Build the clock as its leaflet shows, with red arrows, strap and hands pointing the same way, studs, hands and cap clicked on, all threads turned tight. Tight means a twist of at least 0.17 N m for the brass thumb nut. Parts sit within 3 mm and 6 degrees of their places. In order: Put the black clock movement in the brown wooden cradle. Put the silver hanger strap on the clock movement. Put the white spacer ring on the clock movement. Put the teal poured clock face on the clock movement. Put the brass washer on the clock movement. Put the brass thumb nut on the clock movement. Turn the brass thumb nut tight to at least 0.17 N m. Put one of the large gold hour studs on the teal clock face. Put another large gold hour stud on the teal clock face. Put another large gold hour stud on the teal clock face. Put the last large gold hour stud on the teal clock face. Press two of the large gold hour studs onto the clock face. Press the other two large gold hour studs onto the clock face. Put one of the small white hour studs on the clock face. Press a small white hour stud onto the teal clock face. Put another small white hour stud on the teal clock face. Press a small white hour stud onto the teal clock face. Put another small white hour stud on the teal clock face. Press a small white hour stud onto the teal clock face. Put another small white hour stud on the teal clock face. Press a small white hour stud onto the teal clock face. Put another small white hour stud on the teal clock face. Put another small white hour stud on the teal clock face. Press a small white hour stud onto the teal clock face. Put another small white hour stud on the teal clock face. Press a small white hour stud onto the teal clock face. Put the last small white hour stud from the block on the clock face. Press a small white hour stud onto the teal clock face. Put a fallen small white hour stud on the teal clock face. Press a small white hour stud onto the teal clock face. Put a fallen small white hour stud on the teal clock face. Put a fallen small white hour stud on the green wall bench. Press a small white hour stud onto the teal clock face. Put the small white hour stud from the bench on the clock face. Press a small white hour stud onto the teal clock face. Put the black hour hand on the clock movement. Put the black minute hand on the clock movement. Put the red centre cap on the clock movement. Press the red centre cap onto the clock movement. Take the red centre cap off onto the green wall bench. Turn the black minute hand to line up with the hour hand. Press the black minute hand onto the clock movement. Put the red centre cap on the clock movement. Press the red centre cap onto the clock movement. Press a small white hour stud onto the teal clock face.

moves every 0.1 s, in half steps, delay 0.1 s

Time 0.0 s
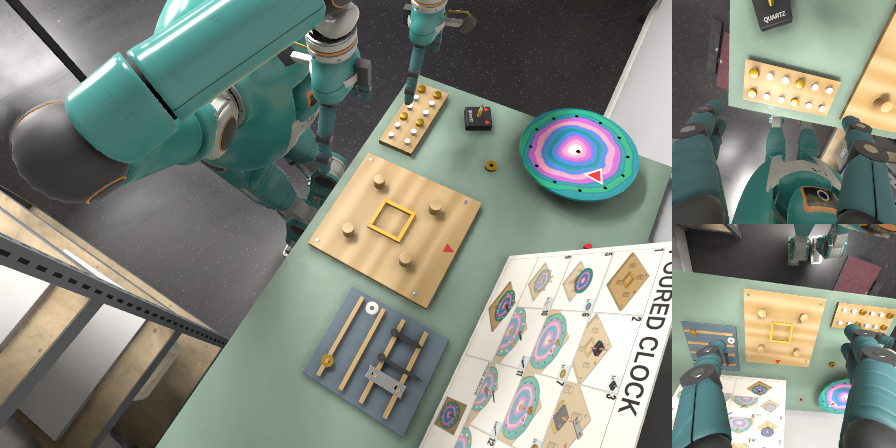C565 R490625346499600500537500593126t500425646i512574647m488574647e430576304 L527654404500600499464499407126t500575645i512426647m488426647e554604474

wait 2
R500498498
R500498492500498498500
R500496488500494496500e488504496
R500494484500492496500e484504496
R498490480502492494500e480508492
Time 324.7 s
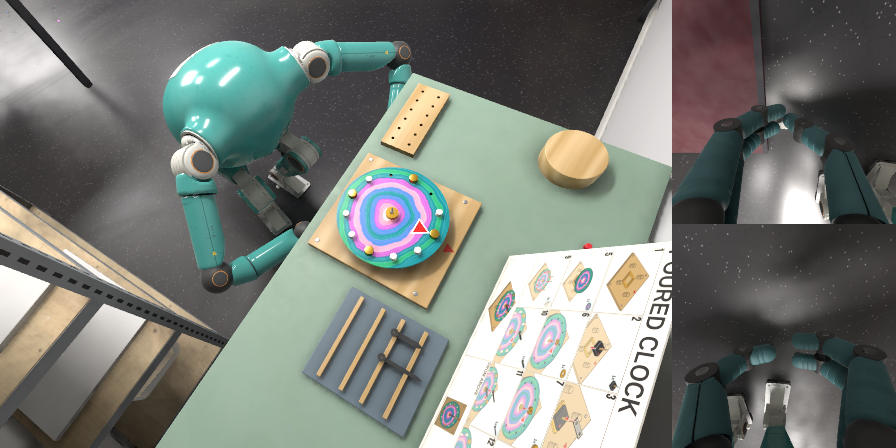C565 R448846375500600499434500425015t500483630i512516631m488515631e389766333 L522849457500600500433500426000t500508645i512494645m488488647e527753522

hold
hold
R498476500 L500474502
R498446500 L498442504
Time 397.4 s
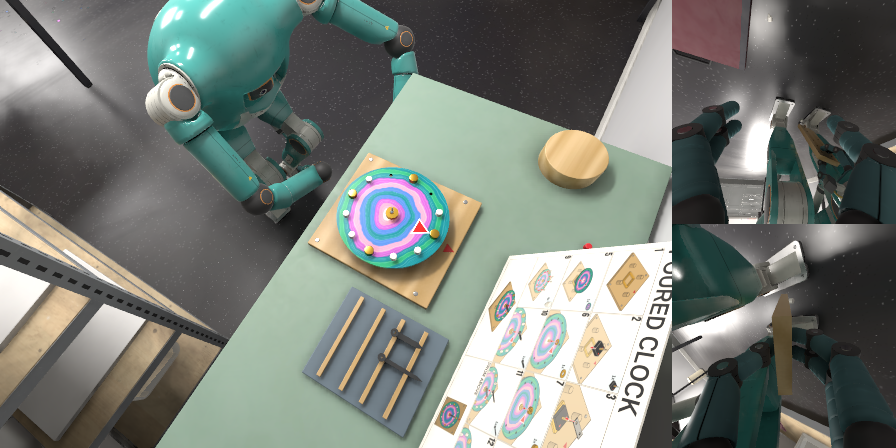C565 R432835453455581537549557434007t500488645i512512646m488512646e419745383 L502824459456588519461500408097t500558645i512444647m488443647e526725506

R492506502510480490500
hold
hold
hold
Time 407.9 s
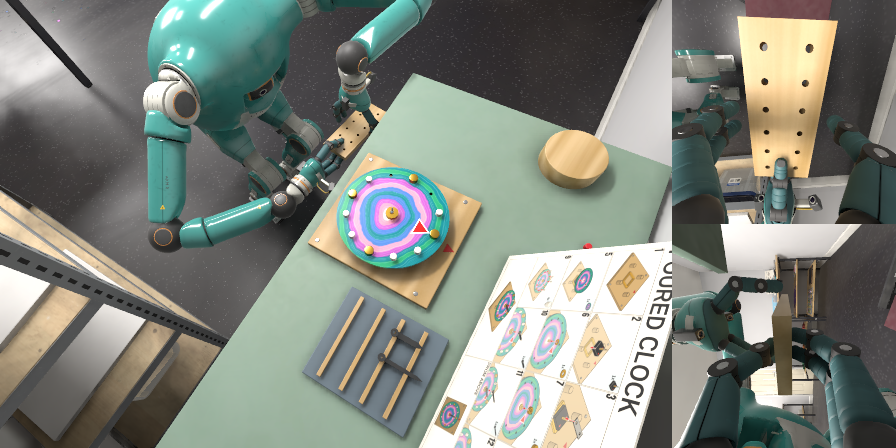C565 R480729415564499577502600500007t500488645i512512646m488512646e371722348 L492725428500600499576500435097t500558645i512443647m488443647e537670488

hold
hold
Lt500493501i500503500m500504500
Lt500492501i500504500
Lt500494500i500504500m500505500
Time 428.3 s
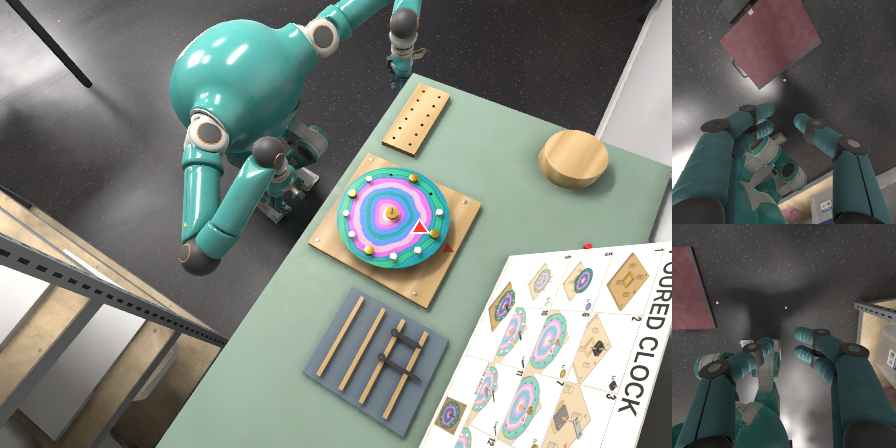C565 R444743379500600500436500423022t500480645i512519646m488519647e398718330 L525740472500600500518500402022t500520645i512481647m488481647e531695545

R498534500e510538494 L500532500e492518504
R500530502e510532494 L498530502500500498500e492516504
R500522502e508526496 L498522502e492510504
R498516500e504518498 L500514500e492502504
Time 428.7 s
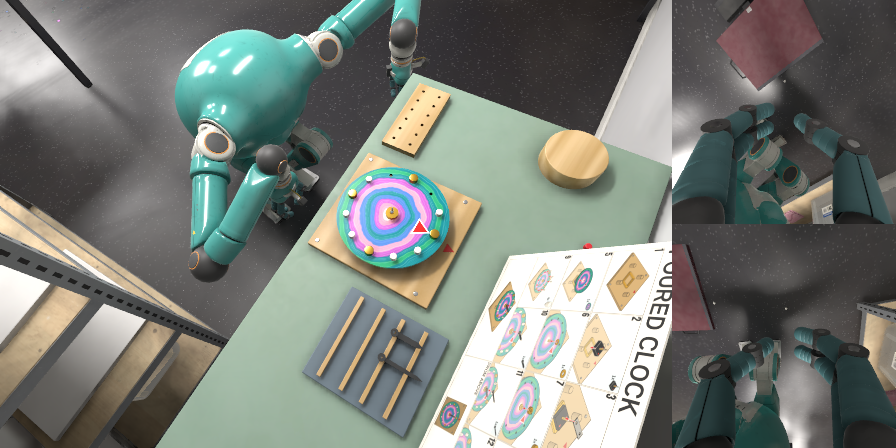C565 R444751379500600500436500423022t500480645i512519646m488519647e400726329 L524748472500600501518501402022t500520645i512481647m488481647e530700546

R500508500 L500508500e494496504
R500504500 Le496494502
hold
hold
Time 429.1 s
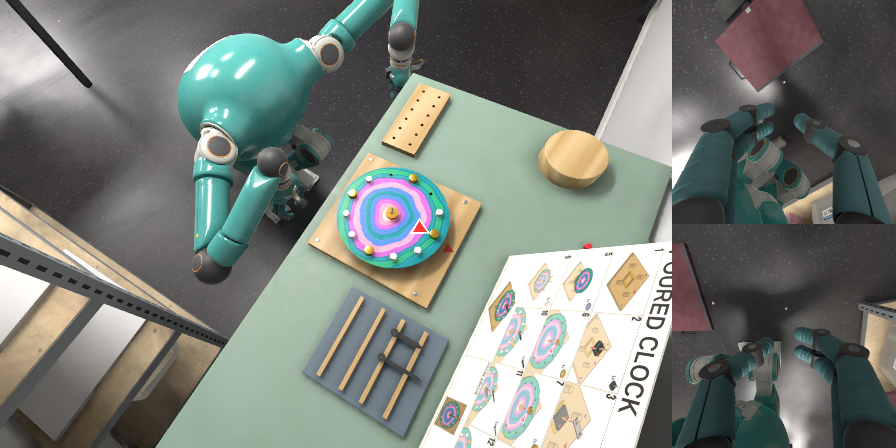C565 R443753379500600500436500423022t500480645i512519646m488519647e400728328 L524750472501600500518500402022t500520645i512481647m488481647e528699546

R506528496498502498500e480496498 L498526500500490500500e494492504
R514556490498504498500e462492497 L496556500500476500500e494492502
R518580484500506500500e456492499 L492584500498462500500e498502502
R520594482500508500500e462506501 L490602498498454500500e510518494
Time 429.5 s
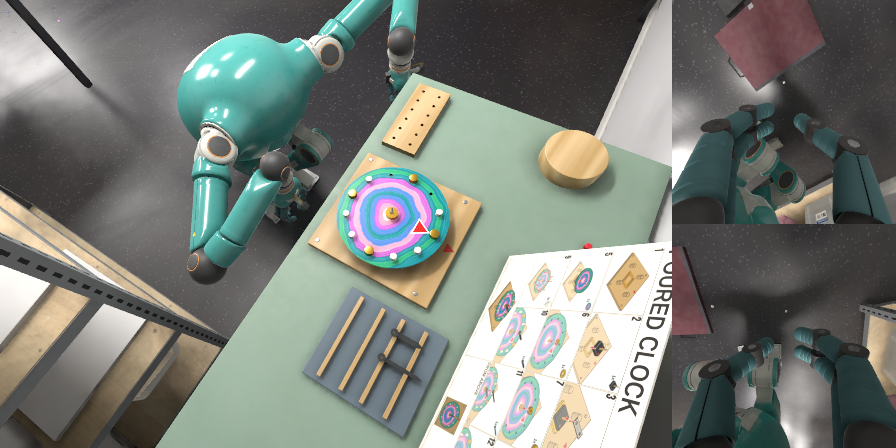C565 R445759378500600499435500424022t500480645i512519646m488519647e397728328 L524755472501600500526500404022t500520645i512481647m488481647e528698547

R514592484500508498500e472520502 L490598498498456500500
R506582488500506498500 L492586498500462500500
R502578492500506498500 L492578498500466498500
R496584494500506498500 L492584498498464498500e524590494
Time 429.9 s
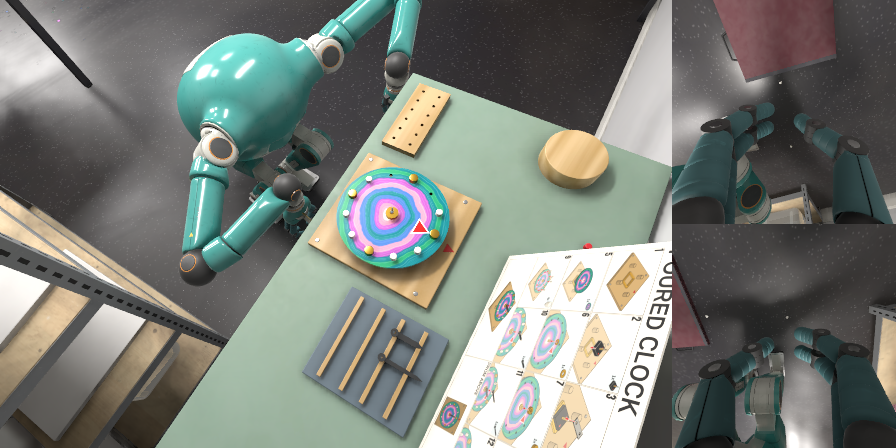C565 R448778375500600500431500427022t500480645i512519646m488519647e390731328 L522776472501600500555500417022t500520645i512481647m488481647e531705545

R488592496500506500500e482518506 L492592498498458498500e520616500
R482600496500506500500e470550510 L492606500498452500500
R478608496500508498500e460564515 L490612498498450500500
R474616496500508498500e464558519 L490614498500448498500
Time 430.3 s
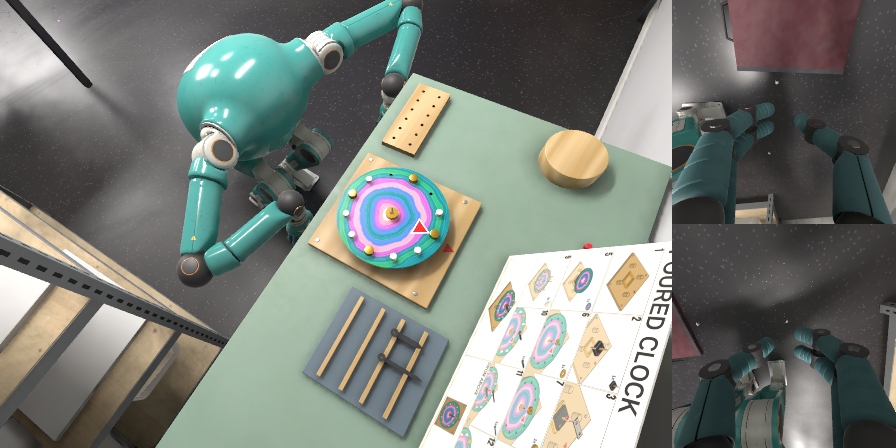C565 R446798374500600500428500430022t500480645i512519646m488519647e385739330 L521796471501600499578499437022t500520645i512481647m488481647e535726544

R478614496498508500500e472546514 L490614498500448498500
R478616498500508500500 L490614498498448498500
R478614502500508498500 L488614498498448498500
R476608506500508498500 L488610496498450498500
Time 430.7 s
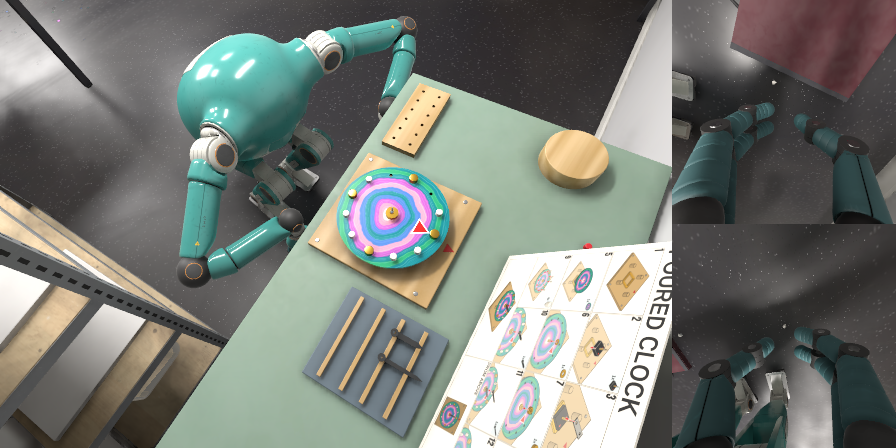C565 R440823374500600500424500435022t500480645i512519646m488519647e378751333 L519821471502600499596498472022t500520645i512481647m488481647e532750544

R478604510500508500500 L486604496498452498500
R480598516500508500500 L484598496498452498500
R482592522498508500500 L482594496498454500500e454568497
R482586524498506498500e498546526 L482588496498456500500e454558495
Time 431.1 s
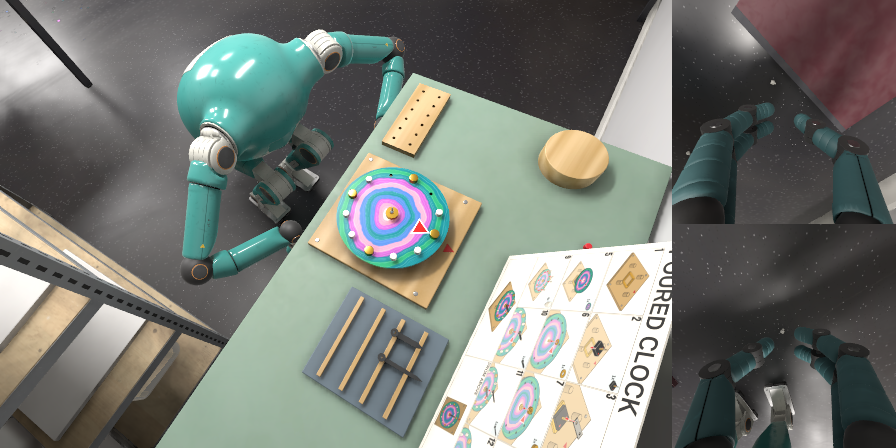C565 R435846376500600500420500440022t500480645i512519646m488519647e375763339 L516844471503600499600497509022t500520645i512481647m488481647e522769544

R482580528500506498500e504538522 L482582498498458498500e452556495
R482576530500506500500e504540526 L478580498498460498500e448554495
R484574530500506500500 L478578496496460500500e448550493
R484574530500506500500 L480576496496460500500e446546489
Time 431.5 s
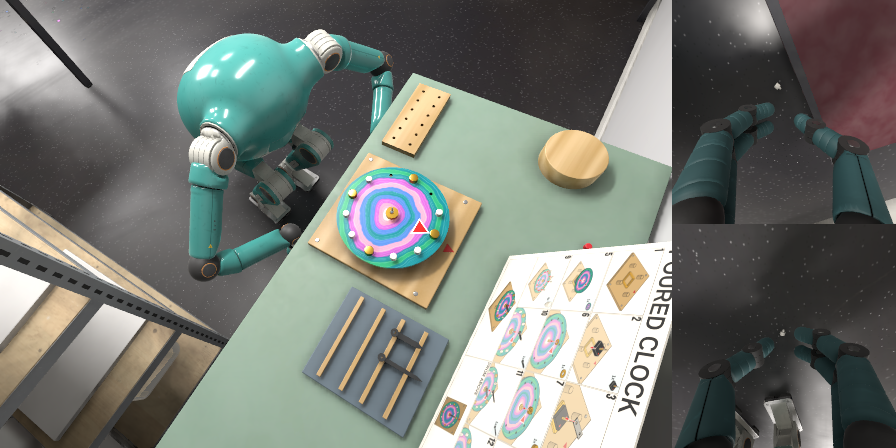C565 R432864382500600499418500443022t500480645i512519646m488519647e375773345 L512863470504600499591497541022t500520645i512481647m488481647e512782542

R484576532500506500500 L480576496498460500500e446544487
R488564526500506498500 L482566496498466500500e454536485
R490548520500504500500 L488548498498474498500
R494528512500502500500 L494528500498484498500
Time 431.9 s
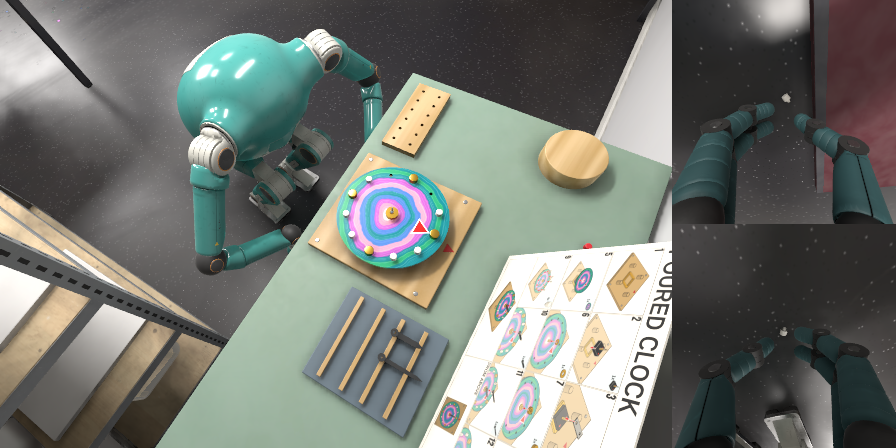C565 R429880388501600499415500447022t500480645i512519646m488519647e375782352 L507879470504600498576498565022t500520645i512481647m488481647e501791539

R496512506
hold
hold
hold
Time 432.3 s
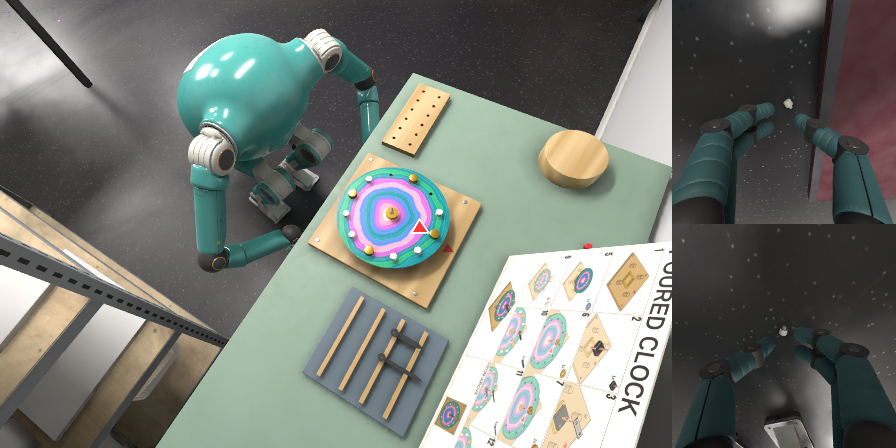C565 R428883390501600499415500448022t500480645i512519646m488519647e375784355 L507883470505600498571498570022t500520645i512481647m488481647e498793538

hold
R502502500 L500502500
R500514502500496500500 L502516500500496502500
R500526504500492500500 L502530500502490502500
R500534504500490500500 L504536502502486502500
R500536506500488500500 L504538502500486502500
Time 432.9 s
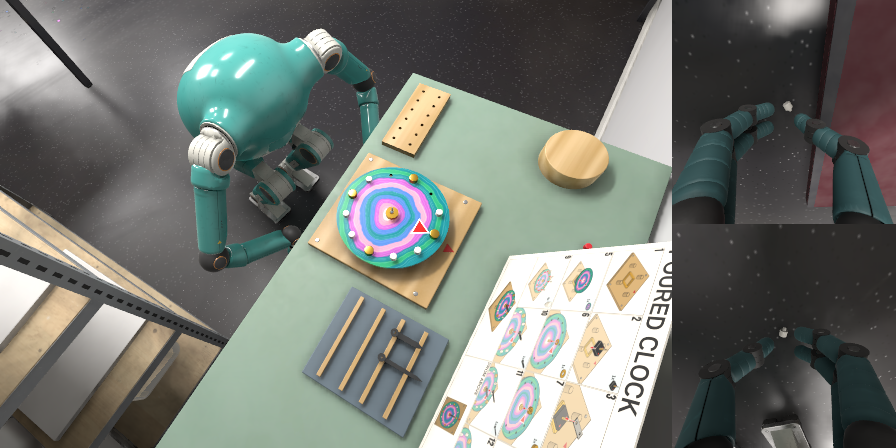C565 R428886390500600499416500446022t500480645i512519646m488519647e376785356 L507886470504600498569498573022t500520645i512481647m488481647e497794537

R498536504500490500500 L504536502500490500500
R498532504500492500500 L504532502500492500500
R498524502 L502526500
R500518502 L500520500500498500500
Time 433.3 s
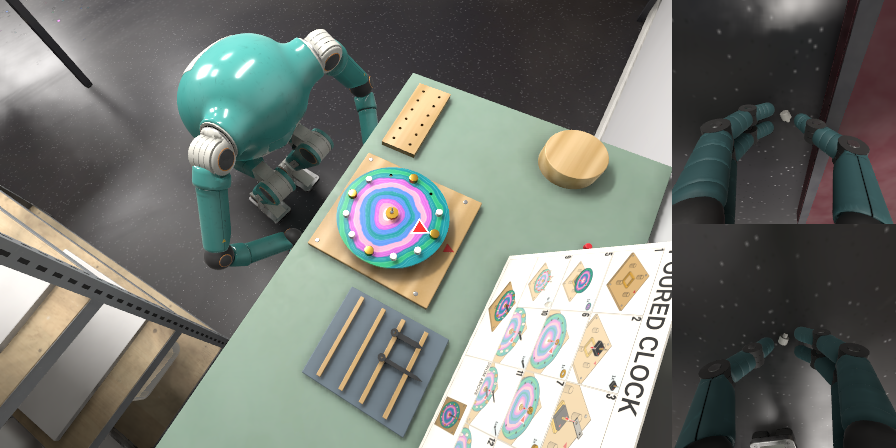C565 R427894391500600500420500440022t500480645i512519646m488519647e378788359 L508894471503600499562499578022t500520645i512481647m488481647e494797534

R500516500 L500516500
R500514500 L500516502
R500508500
L500502500
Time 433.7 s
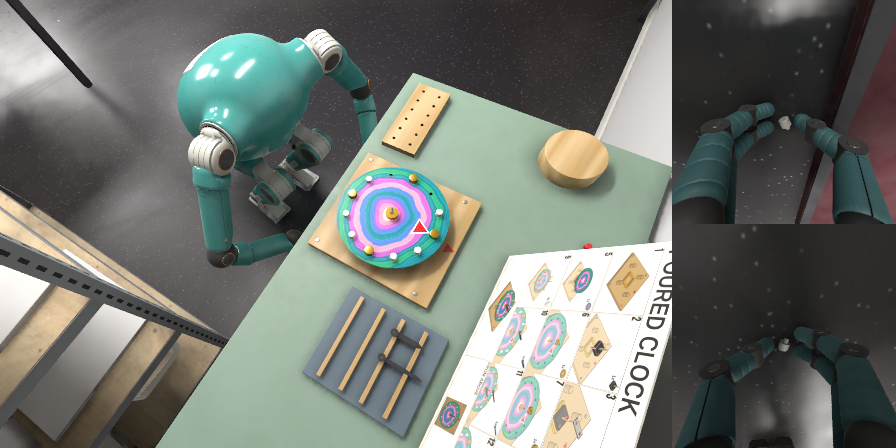C565 R428897391500600500421500439022t500480645i512519646m488519647e379790360 L508898471503600499562499579022t500520645i512481647m488481647e493798532

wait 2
R500500500
hold
Li500499500
hold
R500502502500498500500
R500504502500492500500 L502504500500502500500
R500506502500486500500 L502508500500504500500
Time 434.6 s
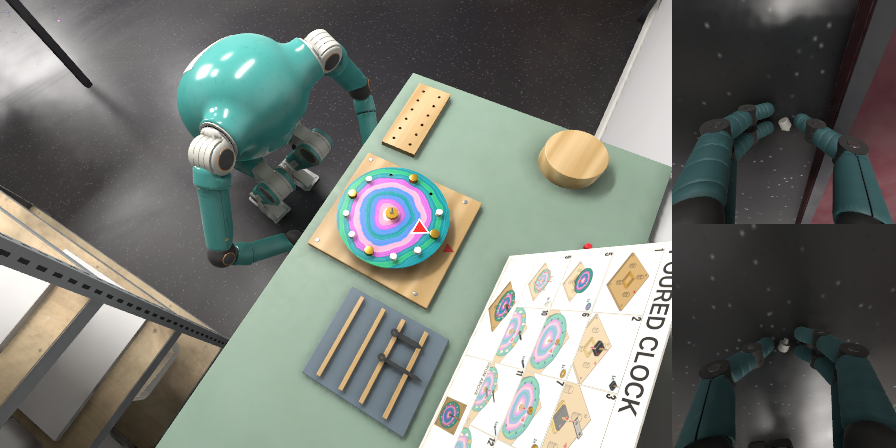C565 R427898392500600500421500438022t500480645i512519646m488519647e379790361 L508898471503600499562499579022t500520645i512481647m488481647e493798532

R500504502
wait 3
Lt500500501
hold
hold
R500504500 Li500500501
R500506500 Lt500501500
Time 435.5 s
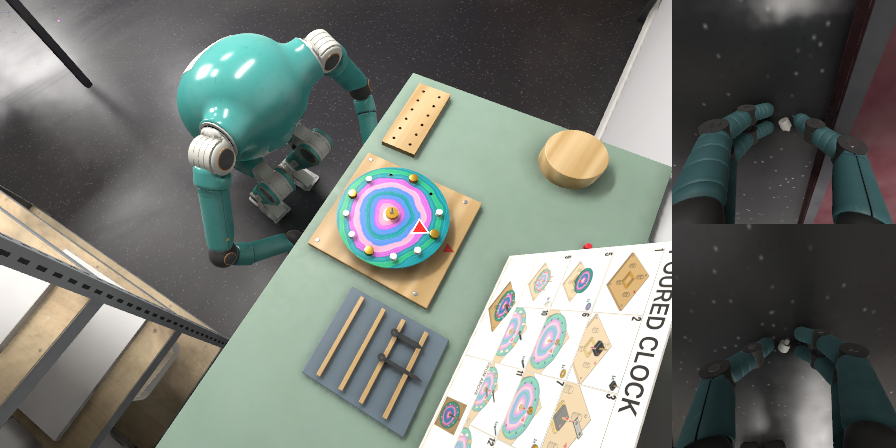C565 R427899392500600500425500434022t500480645i512519646m488519647e380790361 L508899471503600499563499578022t500519645i512481646m488481647e493798531

R500506500
Lt500502500i500500501
Ri500500501
hold
Lt500501501
Ri500500501m500501501
Rt500499501 Li500499502
hold
Rt500503500i500496500m500497501 L502506502t500496500i500503501m500504500
Rt500505500i500495500m500496500 Lt500494500i500505500m500505500
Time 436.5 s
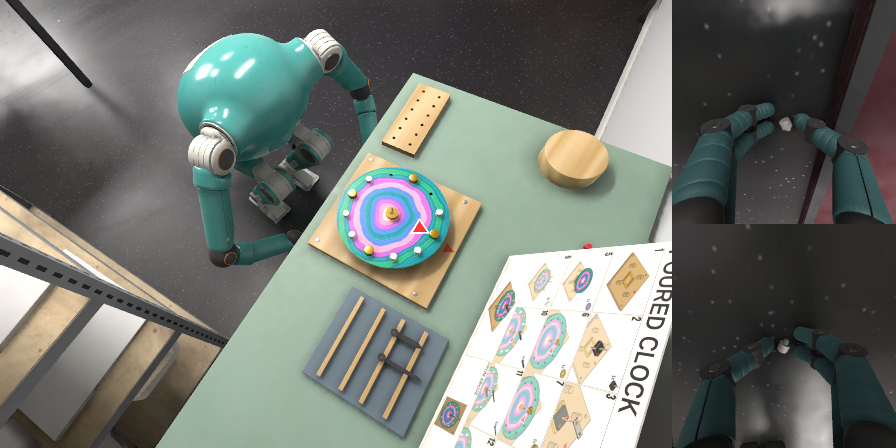C565 R427899392500600499425500434021t500480646i512519646m488519646e381791361 L508898470503600499563499578022t500520646i512482647m488481647e493798531

Rm500495500 Li500506500m500505500
Rt500505500i500495500m500495500 Lt500494500m500505500
Rt500506500i500494500m500495500 Lt500494500i500506500m500505500
Rt500506500m500495500 Lt500494500i500506500m500505500
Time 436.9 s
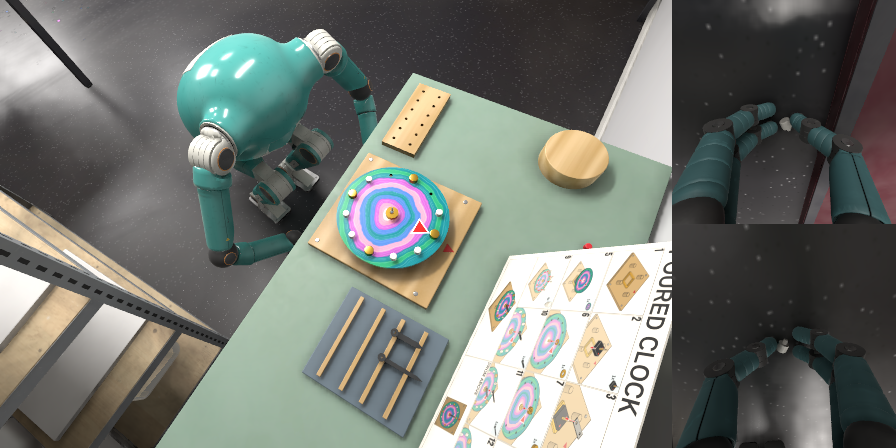C565 R427899392500600499425499434016t500484646i512517647m488517647e380790361 L507898470502600499563500578013t500515646i512483647m488486647e493798531

Rt500506500i500494500m500494500 Lt500494500i500507500m500506500
Rt500506500i500493500m500494500 Lt500499499i500507499m500500499
Rt500506499i500493499m500493499 Li500508499m500500499
Rt500500499i500492499m500498499 Li500509499
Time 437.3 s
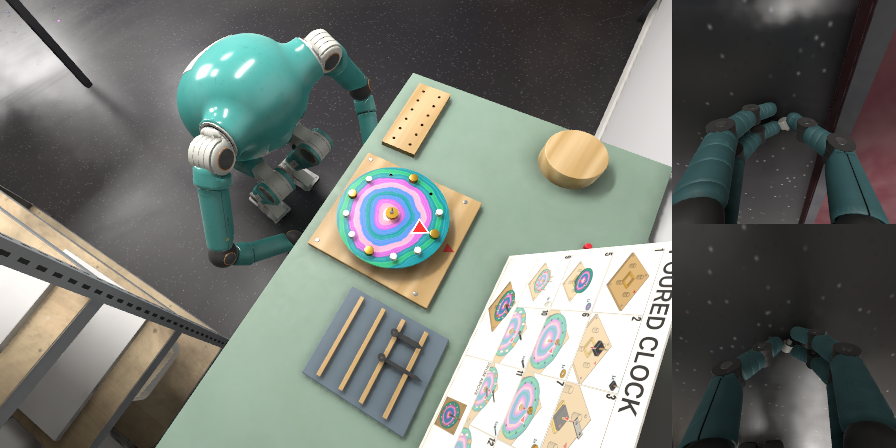C565 R427899391499600499425499434007t500491646i512515648m488515647e380790360 L507898470502600499563500578008t500511647i512484648m488489648e493798531

Ri500492499 Li500508499
Ri500493499 Li500508499
Rt500503499i500499499 Li500509499
Rt500506498i500497498m500494498
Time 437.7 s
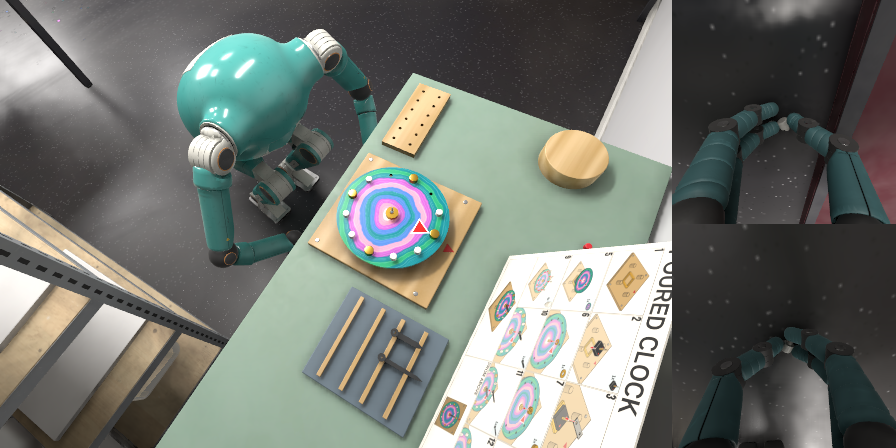C565 R427899391499600499425499434004t500490645i512508647m488516647e381790361 L507898470502600498563500578008t500512646i512486648m488488647e493798531

Rt500508497i500496498m500493498
Rt500506498 Lt500498499i500505498m500502499
Rt500504498 Lt500495498i500508497m500504499
Rt500503499 Lt500493497i500510496m500506498
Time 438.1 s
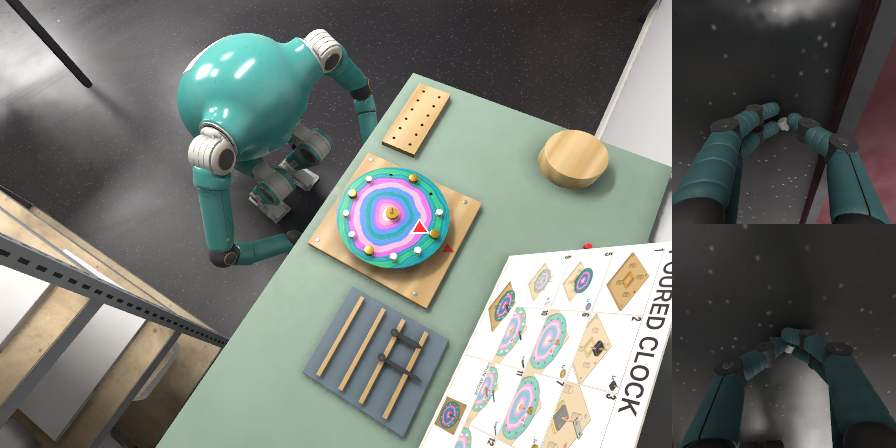C565 R427899391499600499425499434000t500494644i512505645m488516646e381790361 L507898470502600498563501578008t500512646i512487648m488488647e493798531

Li500509497
Li500505498m500507497
Lt500496499i500502499m500506498
Lt500497499
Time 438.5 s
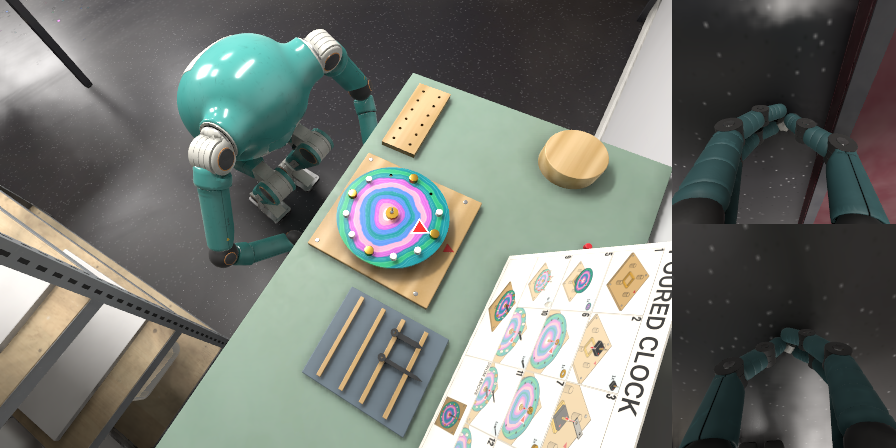C565 R427899391499600499425499434000t500494645i512505645m488516646e381790361 L508899470503600499563499578001t500509644i512495645m488487647e493798531

hold
hold
R504500504 L500498502
R504492504 L500490502
R500482500500500498500t500504498m500492497 L500480502i500501500m500508498e510492510
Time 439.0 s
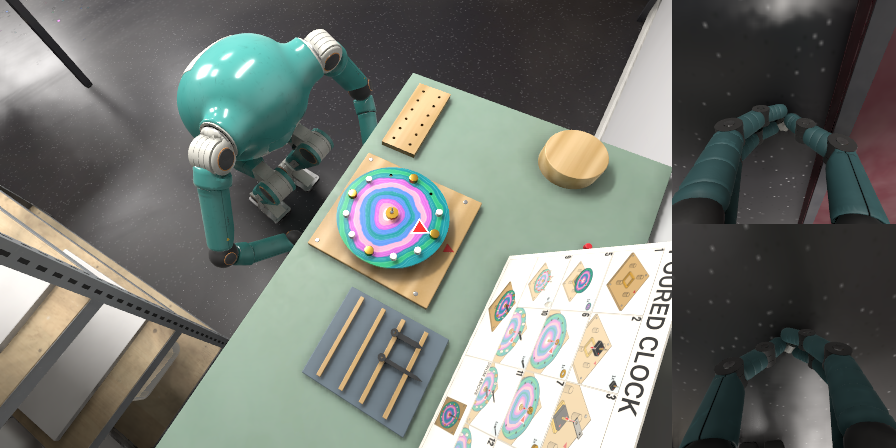C565 R427899392500600500425500434000t500494645i512505645m488516647e381790361 L508898471503600499563499578001t500509645i512495645m488487647e493798532

R498474500m500492498 L500474502
R500472500 L500474500
R500476500 L500478500
R500486500 L500486500
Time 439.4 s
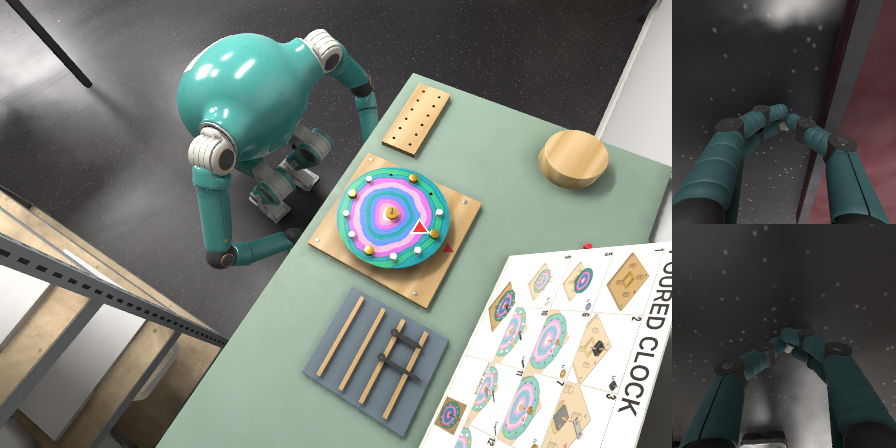C565 R428894392501600500425500434000t500493645i512505645m488515647e379789359 L508894471503600499563499578000t500510645i512496645m488488647e495796534

hold
hold
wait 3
L502500498
hold
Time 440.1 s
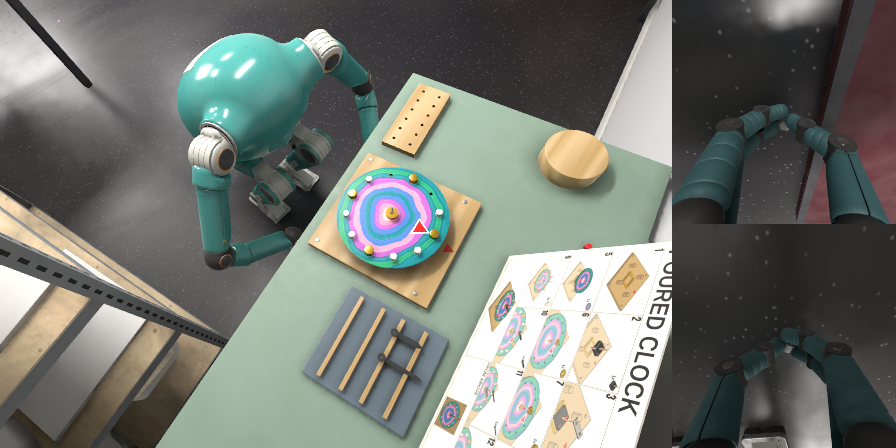C565 R427892392501600500425500434000t500493645i512505645m488515647e378788358 L508892471503600499563499578000t500510645i512496645m488488647e495796535

hold
hold
R504482494500502500500 L504484498500510500500
R506462488500506500500 L510464496500522500500
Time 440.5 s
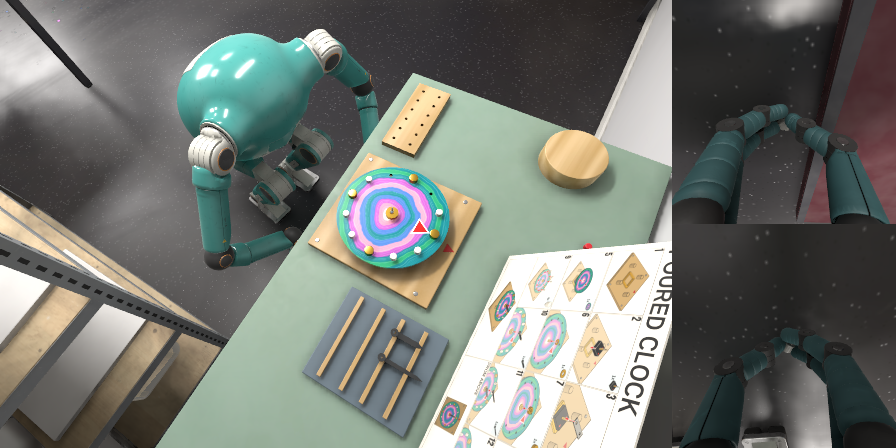C565 R427892392501600500425500434000t500493645i512505645m488515647e378788358 L508891471503600499564499577000t500510645i512496645m488488647e495796535

R510442482500508500500e496470468 L520444494502536500500
R514428480500510500500 L524430494502546500500
R516418476500512500500 L526420492502552500500
R514418476502514500500 L528416492502554500500
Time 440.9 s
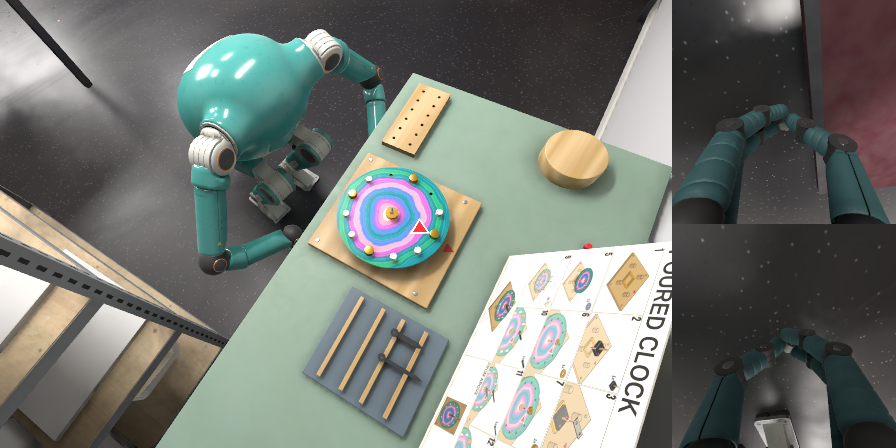C565 R430878388501600499421500439000t500493645i512505645m488515647e377782352 L513878469503600499583498556000t500510645i512496645m488488647e503790537

R516418476500514500500 L528416492502554502500e568446501
R516416476500512502500 L528418492502554502500e566442499
R518416478500512502500 L528416492502554500500e560442497
R518416480500512500500 L526414494502554500500
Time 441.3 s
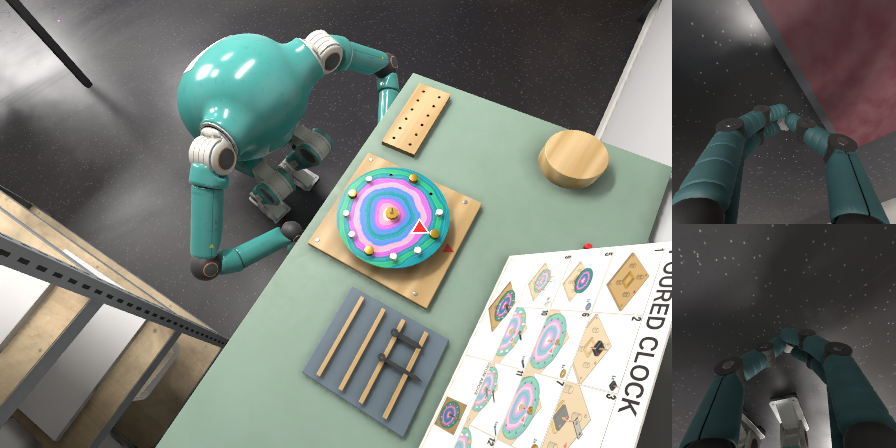C565 R433860382501600499415500447000t500493645i512505645m488515647e375773345 L519860467502600499598498518000t500510645i512496645m488488647e517779538

R520414484500514500500 L524414496502554500500
R522412486502514500500 L522410500502556500500m500508497
R526412490502514500500e520462478 L518408506502558502500
R530412494500514500500e526466480 L516408508502558502500
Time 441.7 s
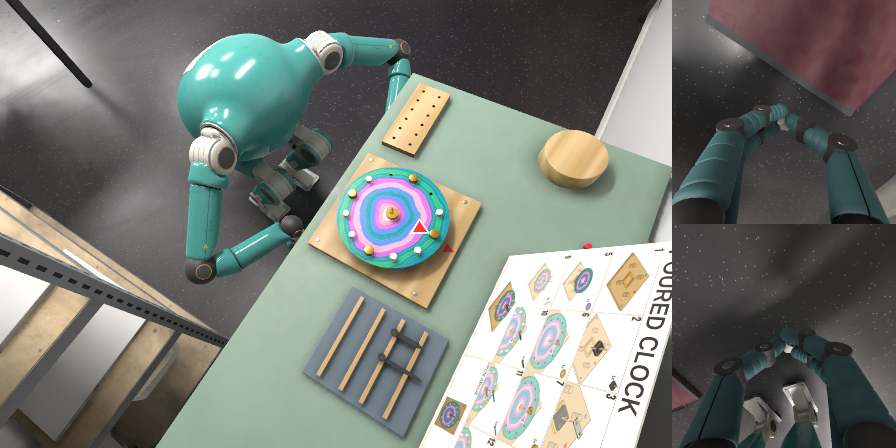C565 R438841379501600500410501456000t500493645i512505645m488515647e376765340 L523840466502600499597498476000t500510645i512496645m488489647e528765538

R532410498500514502500e530472482 L516406510502558500500
R532412498500514502500 L514406512500558500500
R532410498500514500500 L514404512500560502500
R532408500500514500500 L514404512502560502500
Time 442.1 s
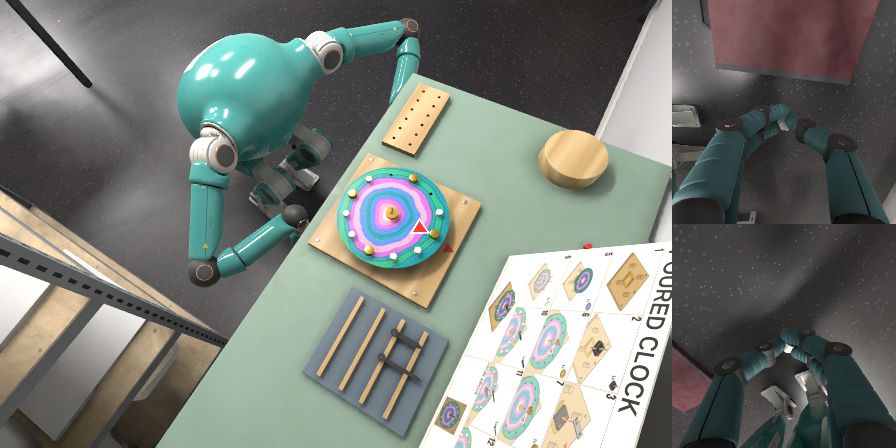C565 R445821378501600499406500466000t500493645i512505645m488515647e382758335 L526819468502600499577498436000t500510645i512496645m488489647e535747541

R532410500500514500500 L514406512502558502500
R534410499502514500500 L514406512500558500500
R532410500502514500500 L512406510500558500500
R530412500500514502500e550462487 L512406510502558502500
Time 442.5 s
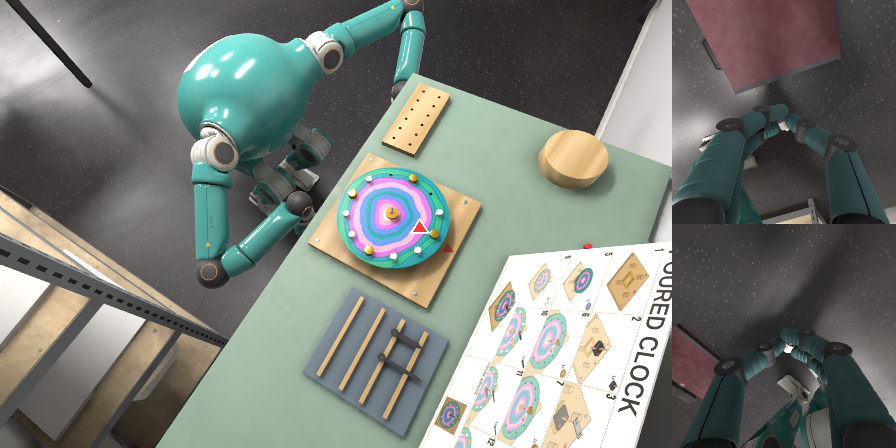C565 R452801378501600500403501477000t500493645i512505645m488515647e391753333 L529798471501600499543499410000t500510645i512496645m488489647e536726543

R524410500500514502500e548440485 L510406510500558502500
R518410500500514500500e534426483 L508406510500556502500
R508410502500512500500e526424488 L504408508500552500500
R504410504500512500500e516424488 L502410506500550500500
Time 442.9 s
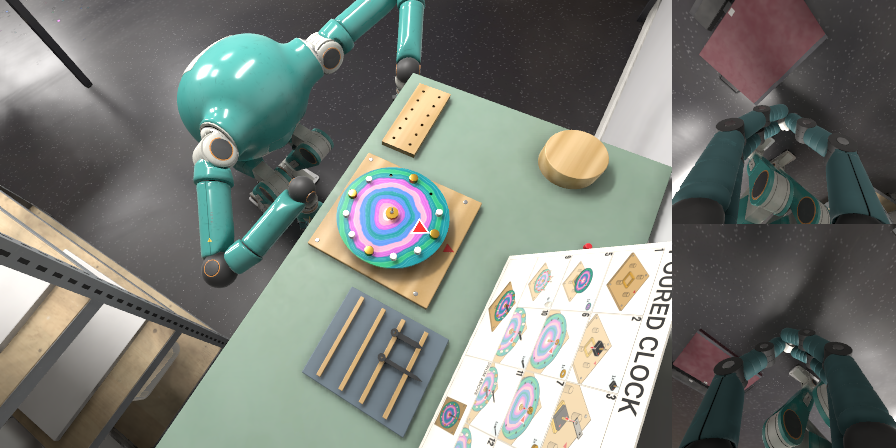C565 R456782378501600499401501487000t500493645i512505645m488515647e400741330 L531778473501600500501500400000t500510645i512496645m488489647e530703545

R498412504502512500500e514426494 L498412504500548502500e468454512
R496416504502512502500e508428498 L496414504500546502500e474474514
R496422504500510502500e506434500 L498422504500542502500e480484512
R496434504500508500500e506450502 L498434504500536500500
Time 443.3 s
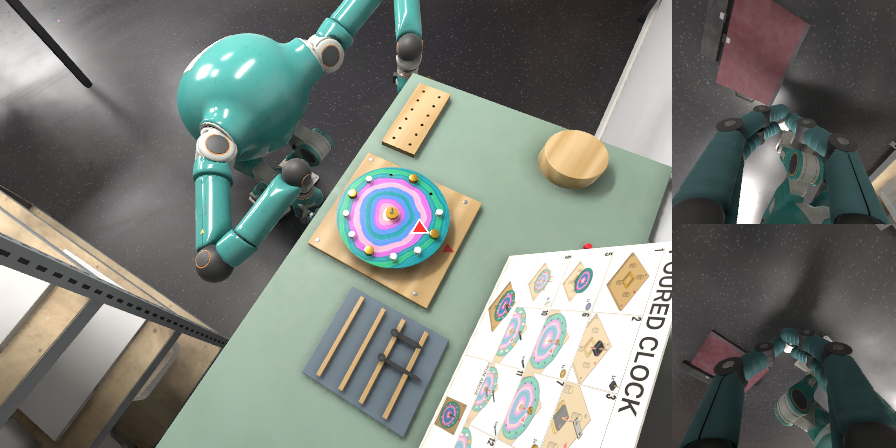C565 R456763379501600499400501495000t500493645i512505645m488515647e403725329 L530758474500600499467499406000t500510645i512496645m488489647e523691548

R496452504500506500500e504466502 L498454502500526500500
R498470502m500492497e498474500 L498470502502516500500
R498486500500502500500 L500486502502508502500
hold
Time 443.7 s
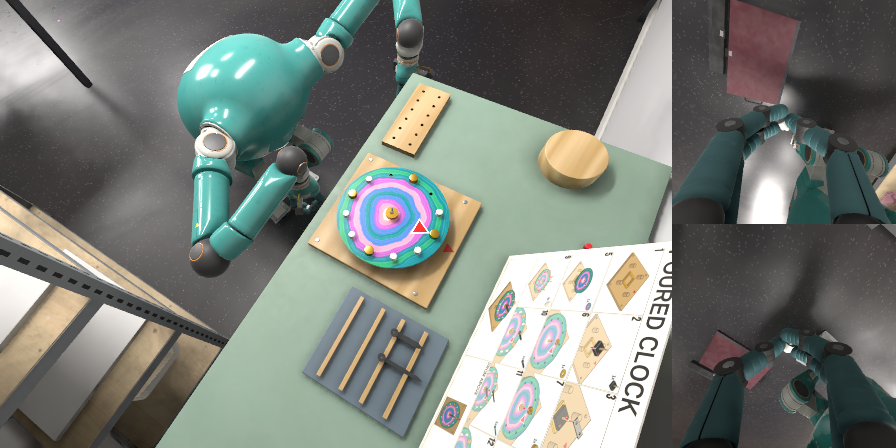C565 R455753379501600499400501499000t500493645i512505645m488515647e404716329 L529749475500600500451500413000t500510645i512496645m488489647e521689549

hold
hold
R502498500 L500500500
R502494500e504502500 L500496500e498492500
R500488500e504502502 L500488500e498488500
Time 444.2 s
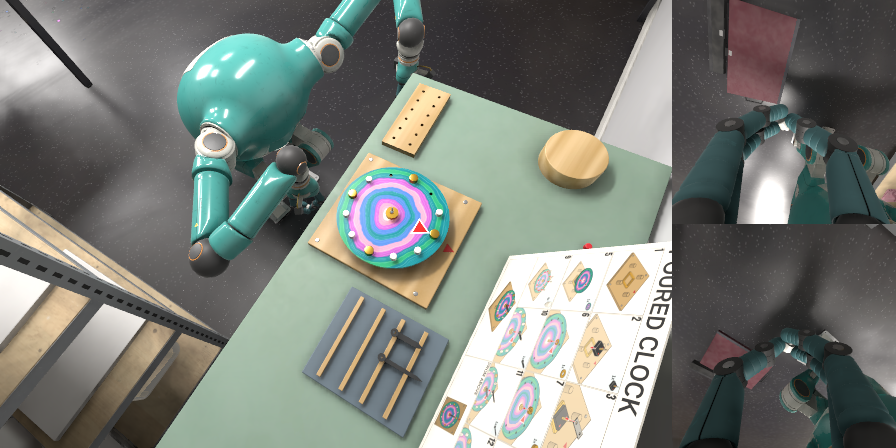C565 R455753379501600499400501499000t500493645i512505645m488514647e404716329 L529749474499600500451500413000t500510645i512496645m488489647e521690549

R498480500e502494502 L500478500e500484502
R500472500e502486504 L500472500e502480502
R500464500e500476506 L500466500500500498500e502476502
R500458502e500470506 L500458500e502474502
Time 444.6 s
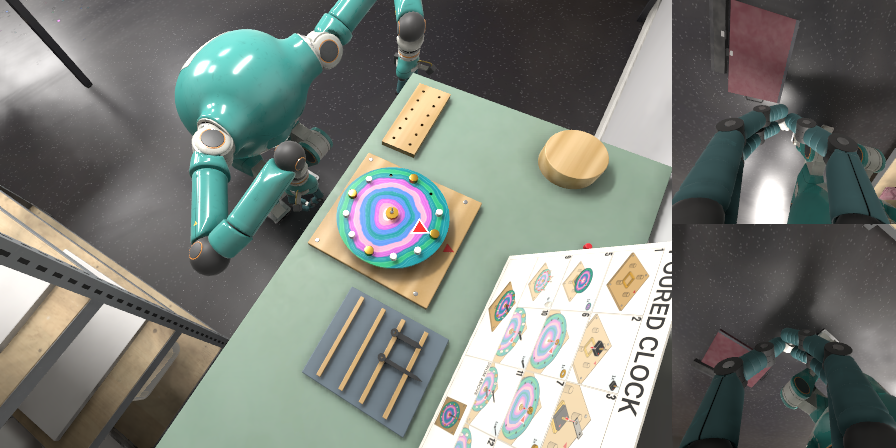C565 R455748379501600499400501499000t500493645i512505645m488514647e404714330 L529744475499600500451500413000t500510645i512496645m488489647e521686549

R500452502e500466508 L498450500e504476502
R500450500e498464508 L498450500e508478502
R498454500e494462508 L500454500e510478500
R500456500e494460508 L500456500e512484500
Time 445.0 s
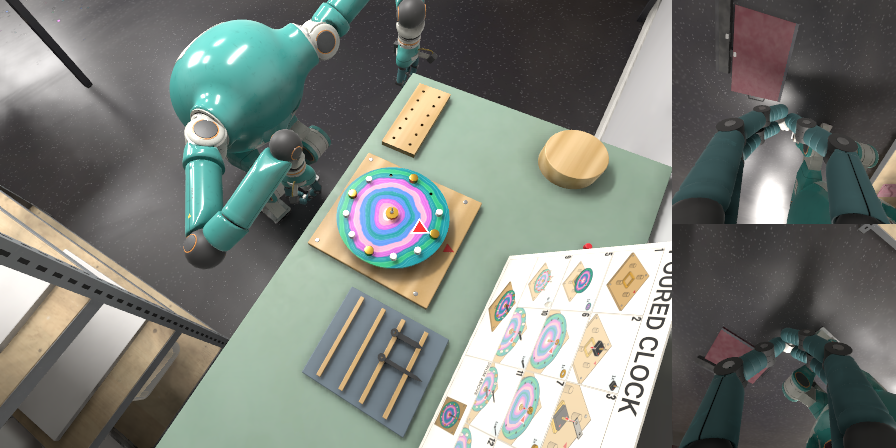C565 R455737380501600499400501499000t500493645i512505645m488514647e404707331 L529733475500600500451500413000t500510645i512496645m488489647e522681549

R500460500e492462508 L500462500498500500500e508484502
R500462500e492462508 L500462500e498466504
R500458500498500498500e492460508 L500458502e488444502
R500460500e490460508 L500462502e484434500
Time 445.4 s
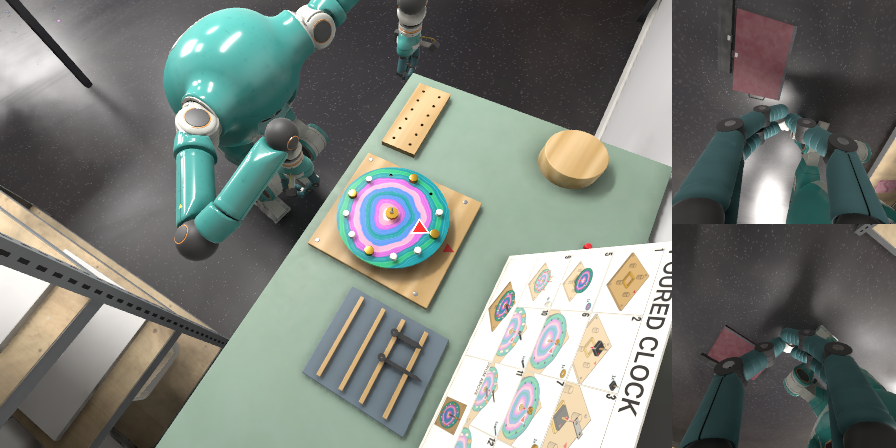C565 R455728380501600499400501499000t500493645i512505645m488514647e403698333 L529724475500600499451499413000t500510645i512496645m488489647e523675549

R500460500e490458508 L500460500e480424500
R500458500e490458508 L500456500e478420498
R500458500e490456508 L500458500e480422498
R500458500e490454508 L500458500e480424496
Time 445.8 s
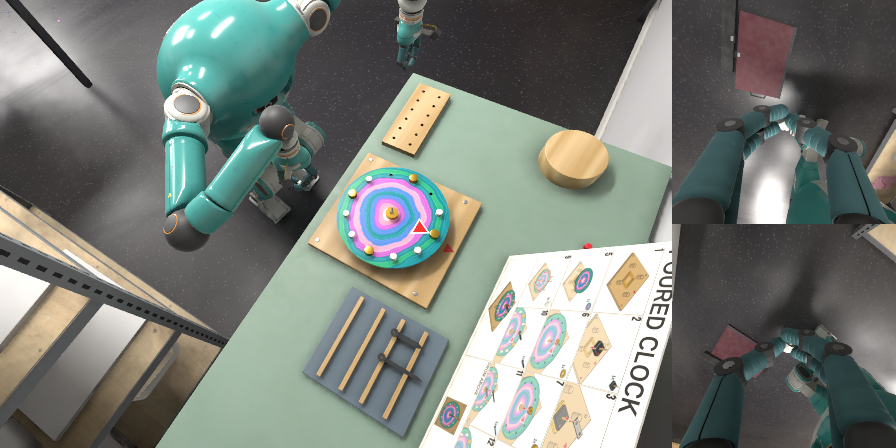C565 R455719380502600499400502499000t500493645i512505645m488514647e401689335 L529715475500600499451499413000t500510645i512496645m488489647e519659549

R500456500e492456508 L500456500e482428496
R500458500e492456508 L500458500e484432496
R500458500e492456508 L502458500e484434494
R502460498e492458508 L502458500500500498500e486438494
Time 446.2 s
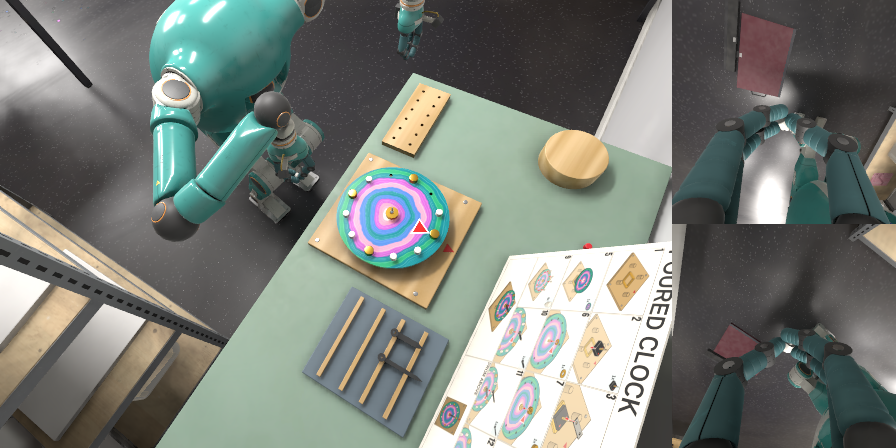C565 R455709380501600499400501499000t500493645i512505645m488514647e399679337 L529706475500600499450499413000t500510645i512496645m488489647e515643548

R502458498e494458508 L500458500e488440496
R500454500e494456508 L500456500e488440494
R500456500e494456506 L502458500e488440494
R500460500e494458506 L502458500e488444494
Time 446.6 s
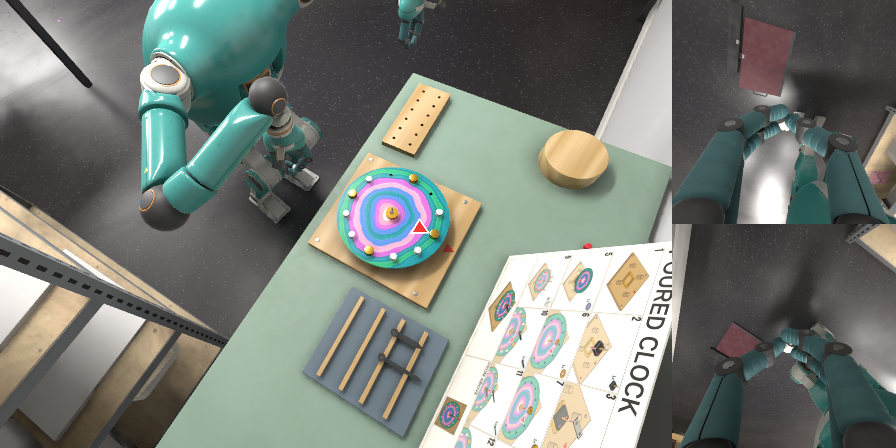C565 R455700380501600499400501499000t500493645i512505645m488514647e398670339 L529696475501600499450500413000t500510645i512496645m488489647e512630547

R500462500e494460506 L500460500e490450494
R500458500e496460506 L500458500e492452496
R502456500e498460506 L500458500e492450496
R502458500e496458506 L500458500e492448494
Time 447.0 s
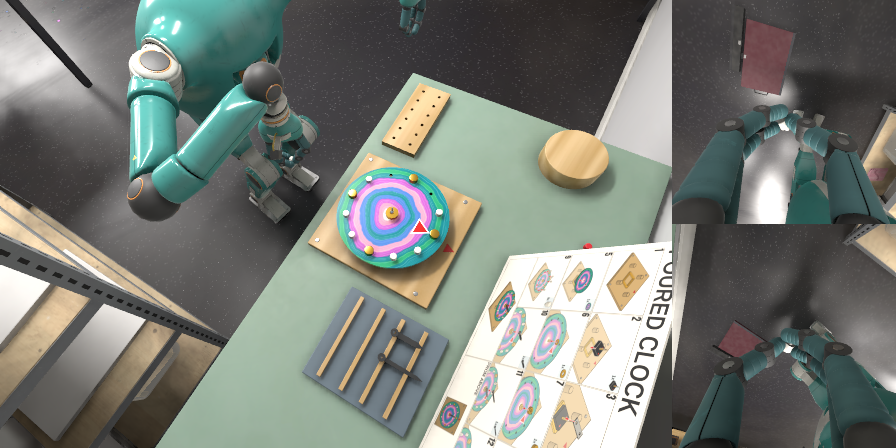C565 R455691380501600499400501499000t500493645i512505645m488514647e397661340 L529687474501600499450500413000t500510645i512496645m488489647e509618546

R500456500e496456504 L500456500e490448494
R500460500e496460504 L500460500e492452494
R500460500e496460504 L502460500e492454496
R500458498e496460504 L502458500e492454496
